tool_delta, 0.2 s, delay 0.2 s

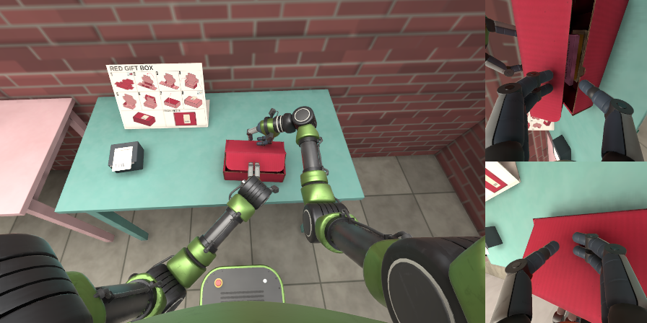R 53 757 545, -41 89 19, 91 42 -3, 20, tips 0 -19 145, 12 18 147, -12 18 146. L 41 775 399, 4 52 85, -2 85 -52, 39, tips 0 29 146, 12 -28 147, -12 -28 147. Base. Camera 906, 0 86 50, 100 0 0

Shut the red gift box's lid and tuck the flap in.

R496503502500500500502t500500500i500500500m500504501 L500517534500500500500t500500500i500500500m500499499 B500500500
